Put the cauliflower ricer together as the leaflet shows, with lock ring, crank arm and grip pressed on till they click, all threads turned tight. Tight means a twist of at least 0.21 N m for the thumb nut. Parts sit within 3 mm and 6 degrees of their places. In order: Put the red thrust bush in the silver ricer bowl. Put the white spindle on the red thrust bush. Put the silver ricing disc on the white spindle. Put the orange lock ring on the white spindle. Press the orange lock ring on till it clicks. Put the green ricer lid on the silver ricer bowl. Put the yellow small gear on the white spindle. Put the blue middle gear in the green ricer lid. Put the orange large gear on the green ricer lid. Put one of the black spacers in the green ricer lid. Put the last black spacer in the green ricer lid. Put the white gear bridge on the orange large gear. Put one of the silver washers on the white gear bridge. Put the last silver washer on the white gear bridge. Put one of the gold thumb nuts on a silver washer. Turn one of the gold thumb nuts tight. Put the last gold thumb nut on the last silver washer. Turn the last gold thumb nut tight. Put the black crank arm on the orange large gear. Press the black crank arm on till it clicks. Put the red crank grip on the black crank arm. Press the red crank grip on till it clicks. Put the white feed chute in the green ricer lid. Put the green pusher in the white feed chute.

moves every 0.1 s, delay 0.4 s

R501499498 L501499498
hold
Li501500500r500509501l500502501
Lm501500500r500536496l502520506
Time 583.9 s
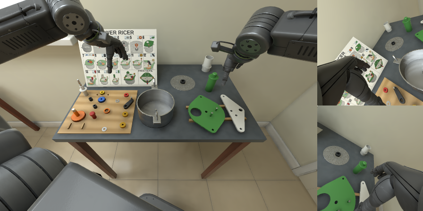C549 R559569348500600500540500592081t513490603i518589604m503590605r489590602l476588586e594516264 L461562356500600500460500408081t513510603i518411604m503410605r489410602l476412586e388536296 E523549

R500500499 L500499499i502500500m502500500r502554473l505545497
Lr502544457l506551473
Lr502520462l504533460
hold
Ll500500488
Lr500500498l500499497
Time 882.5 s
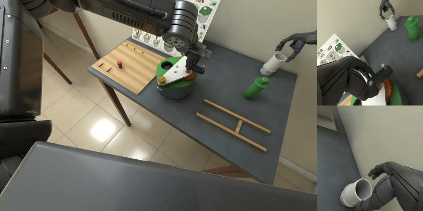C560 R636593369500600500497500600063t513502604i520577606m505577605r491533555l482533550e608545278 L528582340503600500440501420024t512479604i520442605m505442605r492465547l482465542e440515316 E510560

L497488501501500502500
L497488501t500498501i500504500m500502501r500500505l501501503
L498492500500500502500t500492501i500509500m500508501
L498496500t500489500i500512500m500512500
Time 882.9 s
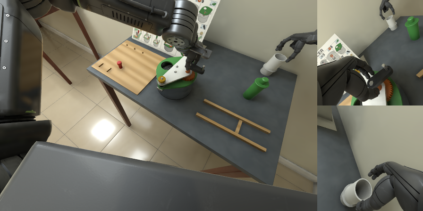C560 R636593369500600500498500600063t513502604i520577606m505577605r491533555l482533550e608545278 L527581341503600500440501420030t512481604i520439606m505439605r492466550l482467546e439515316 E510560

Lt501496499i499503499m500503499
Lt502486496i498507498m500507497r499500498l500499499
Lt500496500i500503500m500503500r499500500l500500501
Lt500499501l500500501
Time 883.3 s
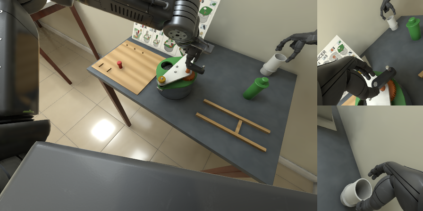C560 R636593369500600500498500600063t513502604i520577606m505577605r491533555l482533550e608545278 L527578341500600500440500420021t512478605i521445606m505444606r492466556l482468549e440513315 E510560

Lt499503501i500499500m500500501
L499500499t501489496i499506498m500506497r500500498l500500499
L499502499t500499500i500501500m500501500r501500500l500499500
L499505499t500502501i500500501l500500501
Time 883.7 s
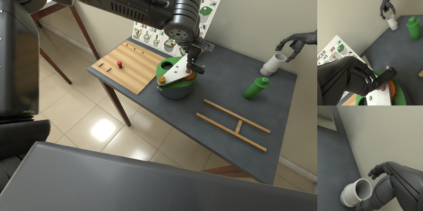C560 R636593369500600500498500600063t513502604i520577606m505577605r491533555l482533550e608545278 L527578341500600500440500420004t513468603i520451605m505451605r491466555l482467550e440513315 E510560

L499507499r500500501l500500501
L499508499i500499500
L498510499m500499500
L498512499i501498500
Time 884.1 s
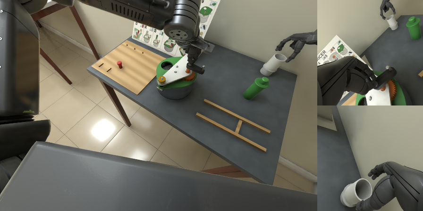C560 R636593369500600500498500600063t513502604i520577606m505577605r491533555l482533550e608545278 L527579341500600500440500420000t513465603i520454605m505454604r492466555l482467550e440513315 E510560

L498513499t500502501
Lt500503501
hold
Lt500504502i500499501
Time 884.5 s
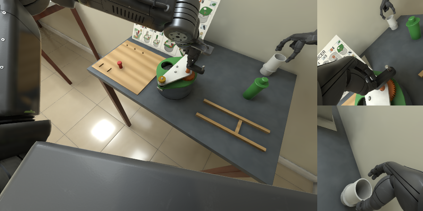C560 R636593369500600500497500600063t513502604i520577606m505577605r491533555l482533550e608545279 L527580342500600501440501420003t513468604i520453605m505452605r492466556l482467550e440513316 E510560

Lt500498500i500501500m500502500r500500499
L499512500t501490497i499505499m500505498r500500498l501500498
L499511500t502486495i499507498m500507497r500500497
L499508500t501490496i499505498m500504498l501500498
L498503499t500497499m500501500r500500498
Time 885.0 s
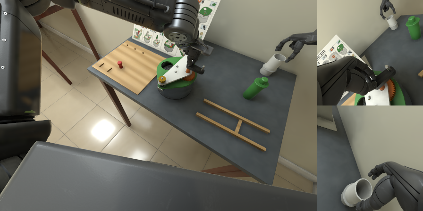C560 R636593370500600500497500600063t513502604i520577606m505577605r491533555l482533550e608546279 L527580342501600501440501420002t513467604i520452605m505452605r492466556l482467550e440514317 E510560

L497498498t500503500i500497501m500496501r500500499
L497494498t500514502i501489502m500488502r500500502l500500501
L497494498t500520502i501484501m500484501r500500502
Lt500518502i500486501m500486501
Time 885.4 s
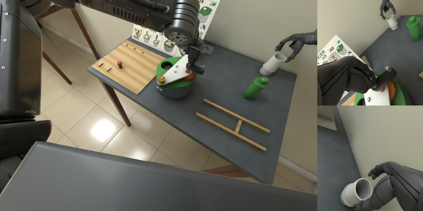C560 R636594369500600500497500600063t513502604i520577606m505577605r491533555l482533550e608546279 L527580342501600501440501420000t513462602i519456603m505456603r492466553l483467548e440514316 E510560

Li500492500r500500501l500500501
L499498499m500497500r500500501l500500501
hold
hold
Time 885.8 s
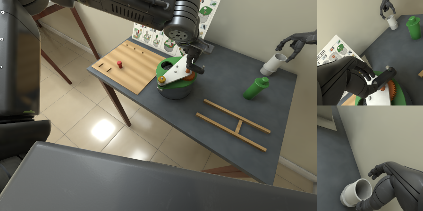C560 R636593369500600500498500600063t513502604i520577606m505577605r491533555l482533550e608545278 L527579341500600500440500420021t513477604i520443605m505443605r492466554l482467549e440513315 E510560

hold
L499500499
L500503498
L500507497
L500510497
L500510497e505503502
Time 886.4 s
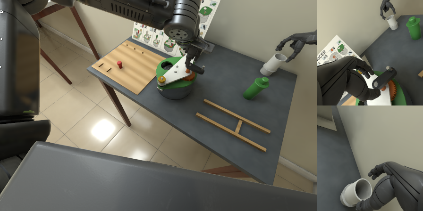C560 R636593369500600500498500600063t513502604i520577606m505577605r491533555l482533550e608545278 L527578341500600500440500420033t513484605i520438605m505438605r492466555l482467550e440513315 E510560

L500508498
hold
hold
Lt500495500i500502500m500503500
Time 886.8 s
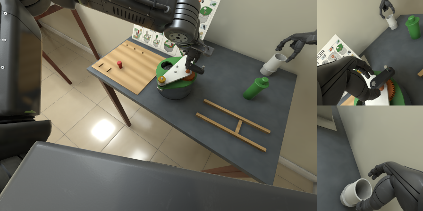C560 R636593369500600500498500600063t513502604i520577606m505577605r491533555l482533550e608545278 L527581341500600500440500420033t513484605i520438605m505438605r492466555l482467550e440514316 E510560

Lt500490500i500508500m500508500
Lt500493500i500509500m500509500
Lt500494499i500502500m500502500
Lt500491497i499501499m500501498r500500498l500500498
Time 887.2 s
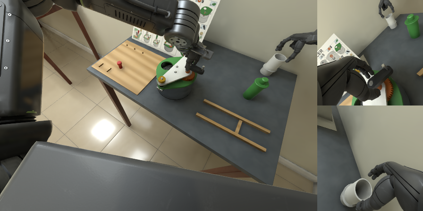C560 R636593369500600500498500600063t513502604i520577606m505577605r491533555l482533550e608545278 L527582341500600500440500420033t513484605i520438605m505438605r492466555l482467550e441514316 E510560

Lt501488496i499502499m500502498l501500498
Lt501490497i499504499m500504498r500500497
L499498499t501490498i500506499m500506499l501500498
L499497499r500500498
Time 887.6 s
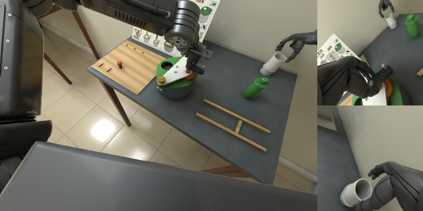C560 R636594369500600500498500600063t513502604i520577606m505577605r491533555l482533550e608545278 L527582341500600500440500420021t513477605i520444605m505444605r492466555l482467550e441514316 E510560

L499495499r500500498l500500498
L498495499t501490497r500500498l500500498
hold
Lm499505498r500500498l500500498
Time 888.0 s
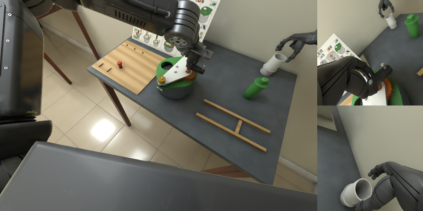C560 R636594369500600500498500600063t513502604i520577606m505577605r491533555l482533550e608545278 L527582341500600500440500420019t513475604i520443605m506443605r492466552l483467547e441514316 E510560

L499498499
hold
Lr500499499l500499499
hold
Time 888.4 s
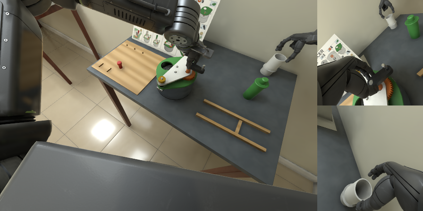C560 R636594369500600500498500600063t513502604i520577606m505577605r491533555l482533550e608545278 L527581341500600500440500420019t513476604i520444605m505444605r492467549l482467545e441514316 E510560

hold
L499501499
L499503499t501492498i499503499m500504499r500499499l500499500
Lt500497500i500501500m500501500r500500499l500499500
Lt500501500i500499500m500499500r500501500l500501500
L499500499t500501500i500499500m500499500r500501501l500501500
Lt500502500i500498500m500498500
Lt500502500i500497500m500497500
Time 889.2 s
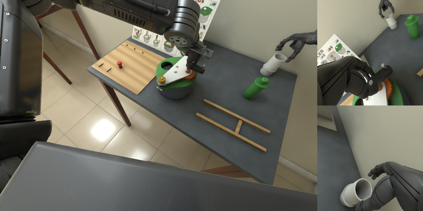C560 R636593369500600500498500600063t513502604i520577606m505577605r491533555l482533550e608545278 L527582341500600500440500420019t513476604i520444605m505444605r492465548l482466543e441514316 E510560

Lt500506500i500494500m500494500r500500501l500500501
Lt500507500r500500502l501501502
L498497499i500496500r500499504l501501504
L498488499r500500504
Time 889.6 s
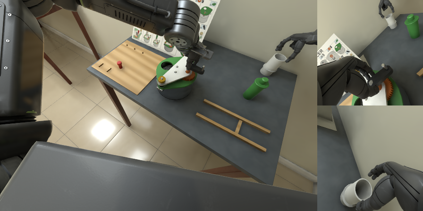C560 R636594369500600500498500600063t513502604i520577606m505577605r491533555l482533550e608545278 L527582341500600500440500420023t513478605i520442605m505442605r492466548l482466543e441514316 E510560

L494477501500501500500r500501503
L481471507500504500500r500501502l500500501
L464472515500508500500t500498500r499500503l500500503e460496491
L448479522500512500500i500502500m500501500r499500501l500500502e446505490
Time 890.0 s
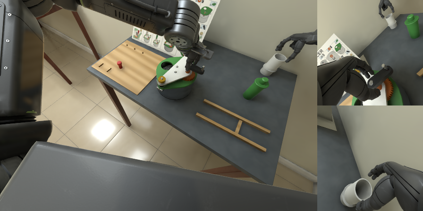C560 R636594369500600500498500600063t513502604i520577606m505577605r491533555l482533550e608545278 L527582341500600500440500420035t513484605i520437605m505437605r492466550l482467546e441514316 E510560

L437489527500515500500r500499501e439514489
L432497529500516500500e438524489
L431504530500518500500e441530488
L431509530501519500500e447534488
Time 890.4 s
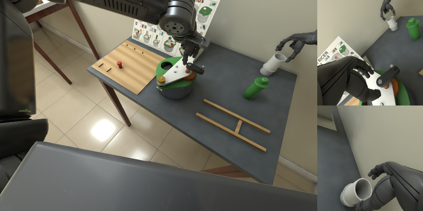C560 R636594369500600500498500600063t513502604i520577606m505577605r491533555l482533550e608545278 L523574343500600500438500422036t513485605i520436605m505436605r492467554l482468548e434512314 E510560

L431513530501520500500e453536487
L431516530501520500500e461536488
L431519530500520500500e470535490
L432522530500520500500e477533492
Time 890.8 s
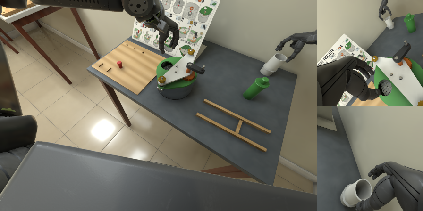C560 R636593369500600500497500600063t513502604i520577606m505577605r491533555l482533550e608545278 L503572352500600500425500434033t513483605i520438605m505437605r492466555l482468550e415518310 E510560

L433524529501520500500e484531495
L435528528501519500500e491529499
L437532527501518500500e497526502
L444539524501516501500
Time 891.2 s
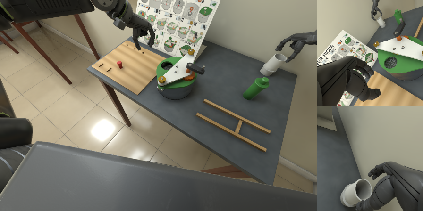C560 R636593369500600500497500600063t513502604i520577606m505577605r491533555l482533550e609545278 L482577362500600500413500451033t513483605i520438605m505437605r492466555l482468550e401529306 E510560

L453545520501514501500
L468545513501510501500
L482540506
L493527502
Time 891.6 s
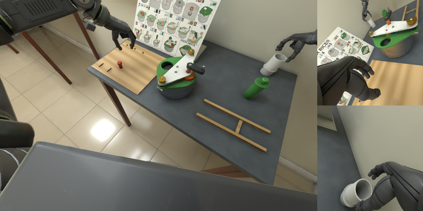C560 R636593369500600500498500600063t513502604i520577606m505577605r491533555l482533550e609545278 L461585371501600500404501470033t513483605i520438605m505437605r492466555l482468550e397539305 E510560

L498514499
hold
hold
hold
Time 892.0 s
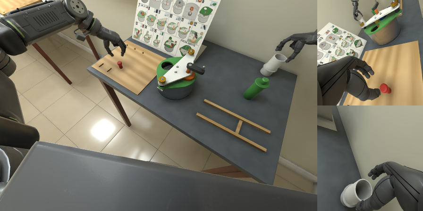C561 R636593369500600500498500600063t513502604i520577606m505577605r491533555l482533550e609545278 L449600377500600500402500483033t513483605i520438605m505437605r492466555l482468550e399546307 E510560

hold
hold
hold
L501499499
hold
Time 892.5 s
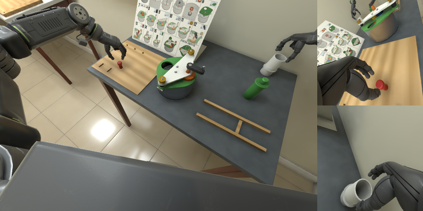C560 R636593369500600500498500600063t513502604i520577606m505577605r491533555l482533550e609545278 L448603377500600500401500483033t513483605i520438605m505437605r492466555l482468550e399548307 E510560

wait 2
L498508498
L497517497
L497521496
L498520497
L499514498
hold
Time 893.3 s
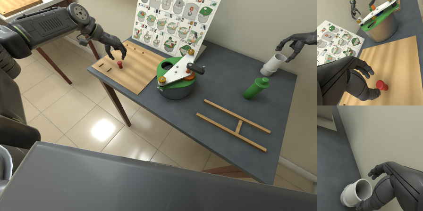C560 R636593369500600500498500600063t513502604i520577606m505577605r491533555l482533550e609545278 L449604377500600500401500483033t513483605i520438605m505437605r492466555l482468550e399548307 E510560

hold
Lt500497500i500503500m500503500
Lt500491500i500509500m500509500
Lt500493500i500508500m500507500
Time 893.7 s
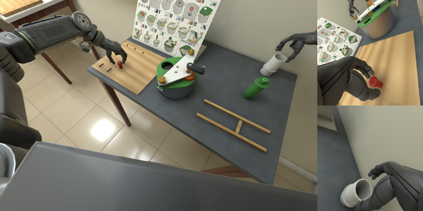C561 R637593369500600500498500600063t513502604i520577606m505577605r491533555l482533550e609545278 L448610376500600500401500483033t513483605i520438605m505437605r492466555l482468550e399551307 E510560

Lt500494498i499503499m500503499
Lt500499500i500502500m500502500
Lt500501500i500501500m500505500
Lt500502500i500499500m500505500
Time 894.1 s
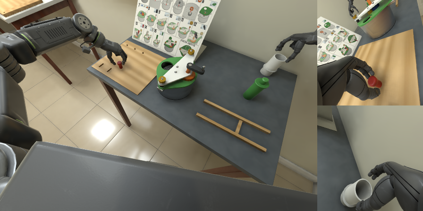C560 R636593369500600500498500600063t513502604i520577606m505577605r491533555l482533550e609545278 L448611376500600500401500483027t513480605i520441605m505441605r492466555l482468550e399552307 E510560

Lt500498500i500501500m500500499
Lt500491498i499503499m500500499r500500499
Lt500490498r500500497l500500498
L500497498t500494498m500502499
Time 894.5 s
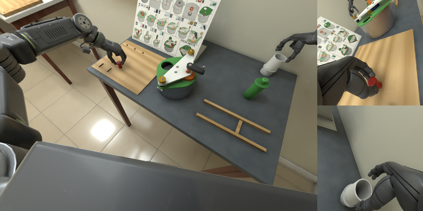C560 R636593369500600500498500600063t513502604i520577606m505577605r491533555l482533550e609545278 L448611376500600500401500483019t513477605i520445605m505445606r492466555l482468550e399552307 E510560

L501489498t501494499i500504500m500504499l501500498e502492503
L503479497500501499500t501493498i500504499r500500498l501499498
L514465492500504499500i500505499m500505499r500500498
L526456486500507500500t501491498r499500498l500500498
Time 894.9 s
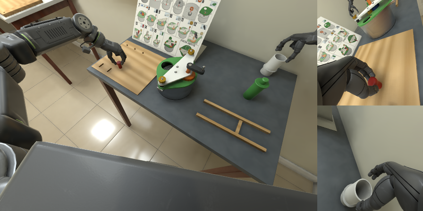C560 R636593369500600500498500600063t513502604i520577606m505577605r491533555l482533550e609545278 L448611376500600500401500483017t513475604i520446605m505445605r492466554l482468549e399552307 E510560

L539451480500510500500m500505498r499500498l500500498
L547452476499512500500r500500498
L551455474499514500500t501490497i499505498r500499498l500499498e515479509
L554457473500515500500t501488497i499506498m500506498r500499498
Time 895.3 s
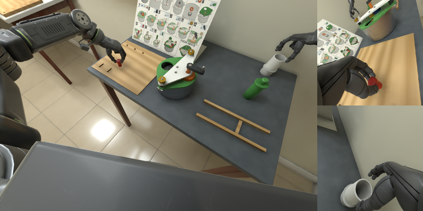C561 R636594369500600500497500600063t513502604i520577606m505577605r491533555l482533550e609545278 L449606376500600500401500484017t513475604i520446605m505446605r492466551l483467546e398549307 E510560

L555459472500515500500
L556461471500516500500r500499499l500499499
L557463471500516500500e531482516
L559465470500517499500e534483516
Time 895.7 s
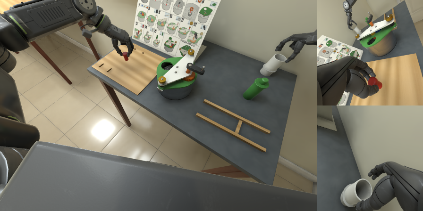C560 R636594369500600500497500600063t513502604i520577606m505577605r491533555l482533550e609545278 L463591369500600500400500496016t513475604i520447605m505446605r492466549l482467544e400542308 E510560

L559466470499517499500e538483516
L559468470500517499500e542484516
L560469469500517500500e546484515
L561471469500516500500e549485513
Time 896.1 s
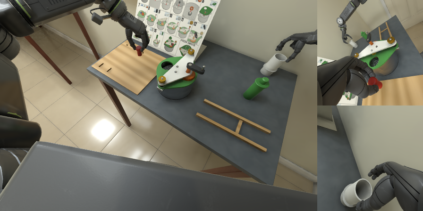C560 R636593369500600500498500600063t513502604i520577606m505577605r491533555l482533550e609545278 L481578361500600501401500514016t513475605i520447605m505446605r492465547l482465543e407536312 E510560

L561472469500516500500e553485511
L562475469500515499500e555488509
L563479468500514499500e557490506
L562484468500513499500e557492503
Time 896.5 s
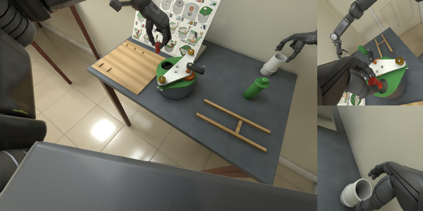C560 R636593369500600500498500600063t513502604i520577606m505577605r491533555l482533550e608545278 L500568352500600500405500532016t513475605i520447605m505446605r492465547l482465543e420530317 E510560

L555496471500511499500
L544508476500509499500
L528520484
L513525492
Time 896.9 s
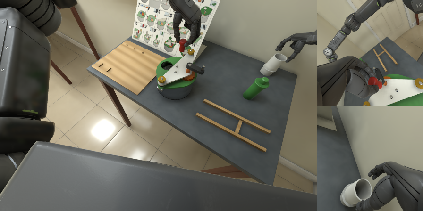C560 R636593369500600500498500600063t513502604i520577606m505577605r491533555l482533550e608545278 L517560343500600500411500546016t513475605i520447605m505446605r492465547l482465543e436525320 E510560

L504520496500501500500
hold
hold
hold
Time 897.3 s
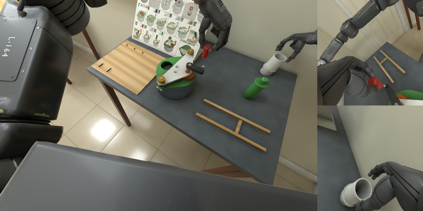C560 R636593369500600500498500600063t513502604i520577606m505577605r491533555l482533550e608545278 L535560334500600500418500557016t513475605i520447605m505446605r492465547l482465543e450526320 E510560

L499500499
hold
hold
hold
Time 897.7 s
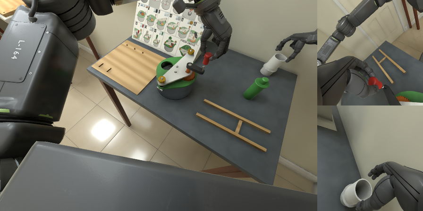C561 R636593369500600500497500600063t513502604i520577606m505577605r491533555l482533550e608545278 L537566334500600500418500558016t513475605i520447605m505446605r492465547l482465543e451528321 E510560

L498500499
L497500499
hold
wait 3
L499503499499500500500
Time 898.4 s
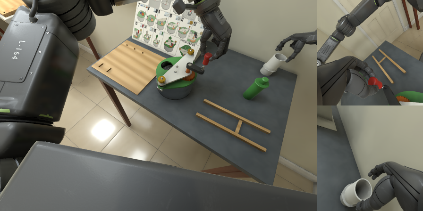C560 R636593369500600500497500600063t513502604i520577606m505577605r491533555l482533550e608545278 L537566334500600500418500558016t513475605i520447605m505446605r492465547l482465543e451529321 E510560

L499506499498500500500
L499509499
L499510499e502504501
L499511499
L499512499
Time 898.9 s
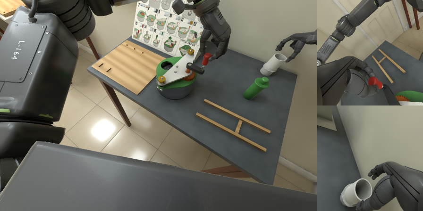C560 R636593369500600500498500600063t513502604i520577606m505577605r491533555l482533550e608545278 L536566334500600500418500558016t513475605i520447605m505446605r492465547l482465543e451529321 E510560

L498512499
L498512499
hold
L499504499
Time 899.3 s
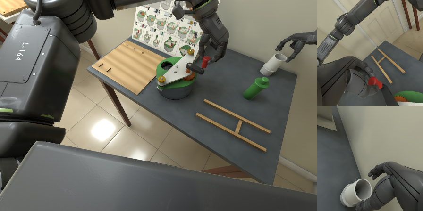C561 R636593369500600500498500600063t513502604i520577606m505577605r491533555l482533550e608545278 L537569334500600498418501558016t513475605i520447605m505446605r492465547l482465543e451530321 E510560

hold
hold
hold
Lt501491497i499504499m500505498
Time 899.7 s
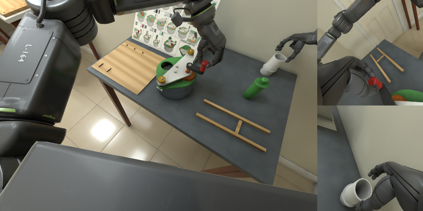C560 R636594369500600500498500600063t513502604i520577606m505577605r491533555l482533550e608545278 L536573334500600498418501558016t513475605i520447605m505446605r492465547l482465543e450532322 E510560

L498499499t500497499i500501499m500502499
Lt500501500i500499500m500499500
Lt500501500i500499500
L499499499t500502500i500498500m500498500
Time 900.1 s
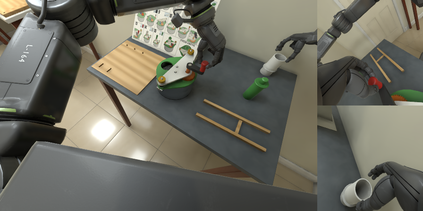C560 R636594369500600500498500600063t513502604i520577606m505577605r491533555l482533550e608545278 L537574334500600498418501558016t513475605i520447605m505446605r492465547l482465543e451532322 E510560

L499498499t500502500i500497500m500497500
L499495499t500505500i500494500m500494500r500500501l500500501
L499490499501500500500t500505500r500501504l501502502
L499487499r500501503l500502504
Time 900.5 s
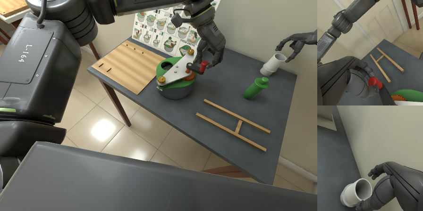C560 R636594369500600500497500600063t513502604i520577606m505577605r491533555l482533550e608545278 L536574334500600498418501558019t513477605i521446605m505445605r492465547l482465543e450532322 E510560

L499486498502500499500t500495500i499503500m500504500r500501507l500502506
Lm500505500
Lt500494500i500504500m500505500
Lt500495500i500504500m500506500
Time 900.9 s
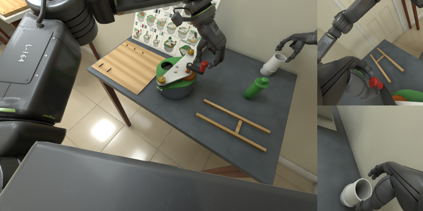C561 R636594369500600500498500600063t513502604i520577606m505577605r491533555l482533550e608545278 L536572334500600498418501558028t513481605i521440605m505440605r492465549l482466544e451532322 E510560

Lt500496500i500504500m500505500
L499500499t500496500i500504500m500506500
Lt500496500i500504500m500506500
Lt500495500i500504500
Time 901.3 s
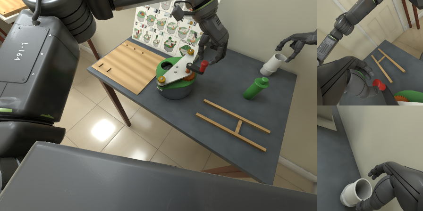C560 R636594369500600500498500600063t513502604i520577606m505577605r491533555l482533550e608545278 L537569334500600500418500558021t513477605i520443605m505444605r492466555l482468549e450530322 E510560

Li500504500
Lt500499499i500501500
Lt500492497i499503499m500504498r500500499l501499500
L498502499t499499500i500502500m500501500r500501500
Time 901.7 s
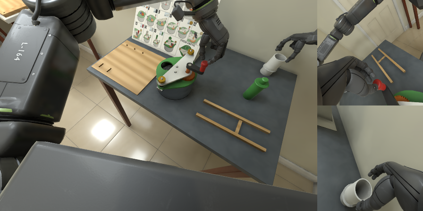C560 R636594369500600500498500600063t513502604i520577606m505577605r491533555l482533550e608545278 L537569334501600500418500558010t513472605i520448605m505450606r492466556l482468550e450530322 E510560

L498504499t500495498i500503499m500503498r500500499
L498507499t501487495i499507498m499506497r500500498l500500498
L499508499t500503501i500500501m500498500r500500501l500500501
L499508499r500500501
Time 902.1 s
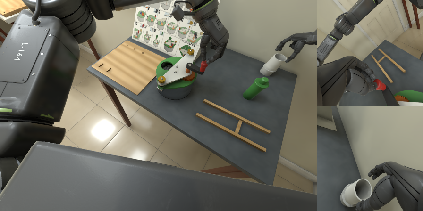C560 R636594369500600500498500600063t513502604i520577606m505577605r491533555l482533550e608545278 L537569334501600500418500558002t513467604i520451605m505454605r492466555l482468550e450530322 E510560

L499509499l500500501e502502500
L498511500m500499501
L498513501
Li501497501
